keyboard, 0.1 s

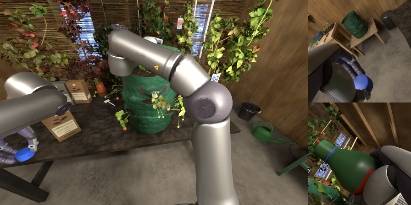R -5 123 584, 35 56 75, 36 -82 44, 42, tips 18 25 135, 26 88 137, 6 80 137, -15 83 133. L -451 352 197, -2 99 -11, 90 7 42, 30, tips 17 -27 137, 24 -74 138, 6 -75 138, -13 -68 134. Camera 660, 0 59 81, 100 0 0

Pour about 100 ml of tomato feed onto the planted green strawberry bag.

R> r1 s1 k1 l2 x15 L> x15
